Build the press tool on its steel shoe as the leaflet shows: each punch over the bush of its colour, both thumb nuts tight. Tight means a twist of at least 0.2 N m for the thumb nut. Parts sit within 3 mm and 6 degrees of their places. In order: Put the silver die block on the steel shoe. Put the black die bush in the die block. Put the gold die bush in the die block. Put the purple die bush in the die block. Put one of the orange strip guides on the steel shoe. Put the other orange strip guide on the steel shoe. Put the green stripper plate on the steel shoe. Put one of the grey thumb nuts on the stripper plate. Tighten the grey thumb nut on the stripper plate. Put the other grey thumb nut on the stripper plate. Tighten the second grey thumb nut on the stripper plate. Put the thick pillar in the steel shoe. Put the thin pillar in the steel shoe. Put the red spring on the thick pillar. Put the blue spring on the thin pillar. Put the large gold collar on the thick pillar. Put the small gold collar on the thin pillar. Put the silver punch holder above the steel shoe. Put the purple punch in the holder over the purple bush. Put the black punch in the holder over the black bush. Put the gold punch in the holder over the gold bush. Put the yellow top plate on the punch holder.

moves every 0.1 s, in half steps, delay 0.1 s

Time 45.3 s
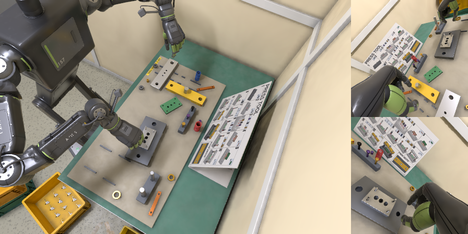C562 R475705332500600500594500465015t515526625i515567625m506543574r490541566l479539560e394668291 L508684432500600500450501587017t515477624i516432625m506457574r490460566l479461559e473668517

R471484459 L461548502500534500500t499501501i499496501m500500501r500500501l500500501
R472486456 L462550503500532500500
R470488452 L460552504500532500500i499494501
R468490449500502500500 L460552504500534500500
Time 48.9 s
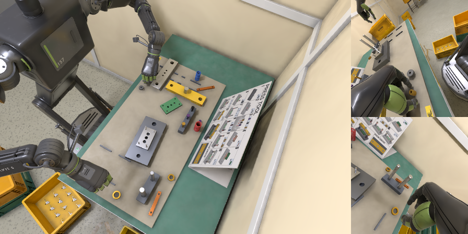C562 R453699293500600500593500464015t515526625i515567625m506543574r490541566l479539560e355655286 L481736432500600500528500596015t515475625i515432625m507457574r490460566l479461560e459680522

hold
Lt500493500i500505500
hold
Lt500494500i500505500
Lt500494500i500505500
Lt500495500i500505500
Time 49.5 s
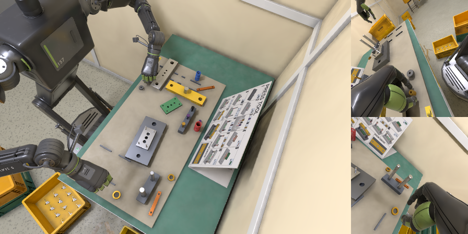C562 R453699293500600500593500464015t515526625i515567625m506543574r490541566l479539560e355655286 L481736432500600500528500596006t515468625i515436626m507457574r490460566l479461560e459680522

Lt500494500i501506500
Lt500497499i500503499l500500499
Lt500493497i501507497m500500498r500500498l500500498
Lt501489496i502511496m500500497r500500497l500500497
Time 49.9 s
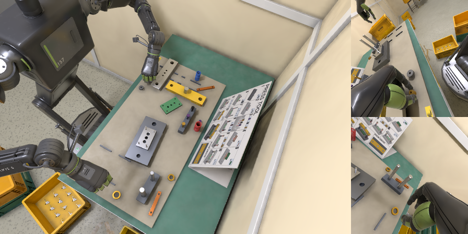C562 R453699293500600500593500464015t515526625i515567625m506543574r490541566l479539560e355655286 L481736432500600500528500596002t515465625i515440626m507457574r490460566l479461560e459680522

Lm500500497r500500497l501500497
Lt501493498i501506498m500500497r500500497
Lt501495499i500503499m500500497r500500497l501499498
Lm500500497r500500497l500500498
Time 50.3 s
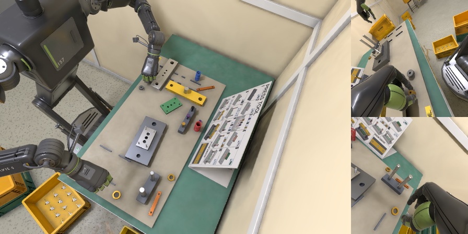C562 R453699293500600500593500464015t515526625i515567625m506543574r490541566l479539560e355655286 L481736432500600500528500596001t515464624i516441625m507457571r490460563l479461556e459681522

Lm500500497r500499498l500499498
Li501505499
L499488503
L499472503
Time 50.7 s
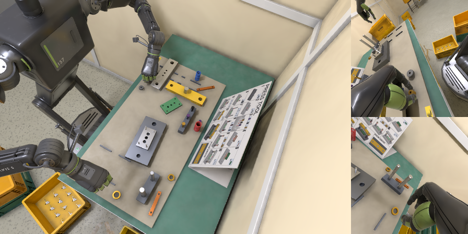C562 R453699293500600500593500464015t515526625i515567625m506543574r490541566l479539560e355655286 L481736432500600500528500596001t515464625i516440625m507456567r491459560l479460554e459680522

L500458496
L497448486
L498446465
L500452442
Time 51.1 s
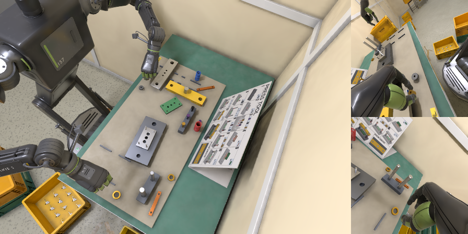C562 R453699293500600500593500464015t515526625i515567625m506543574r490541566l479539560e355655286 L481728431500600500528500596001t515464625i516440626m507456567r491459560l479459554e461678522

L500460424
L500466413
L500474411
L501482417
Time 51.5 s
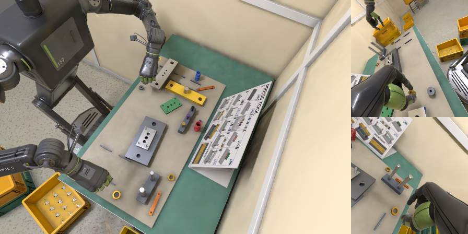C562 R453699293500600500593500464015t515526625i515567625m506543574r490541566l479539560e355655286 L481719415500600500528500596001t515464625i516440626m507456567r491459560l479459554e470689507

L501486421500502500500
L501490421
L502494419499502498500
L501494417499504498500m500500501l500500501
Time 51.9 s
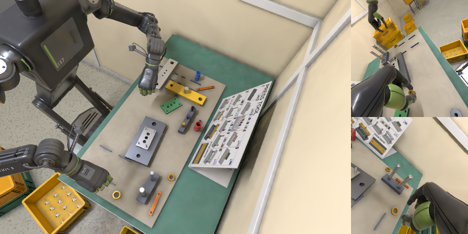C562 R453699293500600500593500464015t515526625i515567625m506543574r490541566l479539560e355655286 L482716397499600501529500596001t515464625i516440626m507456567r491459560l479459554e478694487

L503494416t501495498
L503494416497502499500t501494498i500506498m500499500l500501500
L503494416t502493498i501507498m500499499r499499499l500500499
L504494418498502501500t501492498i501508498m500499498r499499498l500499498
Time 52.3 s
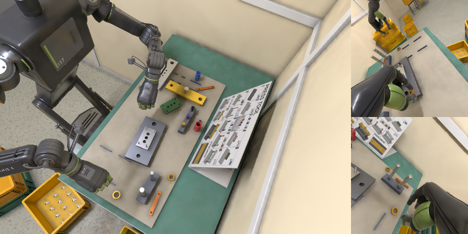C562 R453699293500600500593500464015t515526625i515567625m506543574r490541566l479539560e355655286 L483716377500600500531500595001t515464624i516440626m507456568r491459560l479460555e482695468

L503494420t501491497i501509497m500500497r500499498
L500496424499502498500t501490497i502510497m500500497r500499498l500499498
L501496430499504498500i502510497r500499498
L499496436
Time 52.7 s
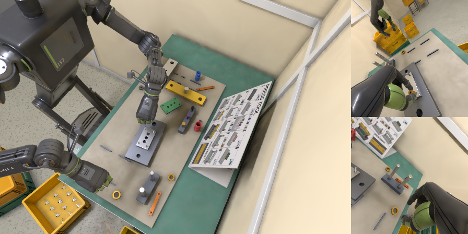C562 R453699293500600500593500464015t515526625i515567625m506543574r490541566l479539560e355655286 L483715359499600501533500595001t516464624i516441625m507455564r490458558l478458552e483693450

L499504445497502499500m500500499l500500499
L499516453
L500526464
L502534477
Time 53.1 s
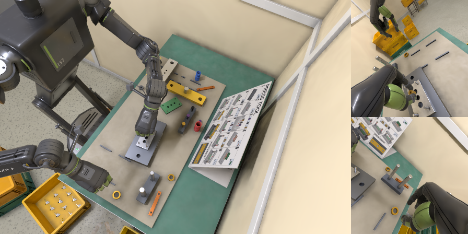C562 R453699293500600500593500464015t515526625i515567625m506543574r490541566l479539560e355655286 L484717346500600500535500594001t516464624i516441626m507455563r490457556l478458551e482690438

L499530489t501492497i501508497r500500499
L498514496t500495498i500505498m500500501r499500500
L499502503t500496499i500504499m500500502r500501501l501501501
Lm500500503r500501503l501501502
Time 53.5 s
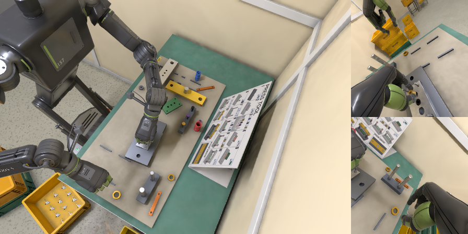C562 R453699293500600500593500464015t515526625i515567625m506543574r490541566l479539560e355655286 L484723342500600500534500594001t516464624i516441625m507455563r490457556l478458551e480692435

Ll501501503
Lm499501502r500500502
hold
hold
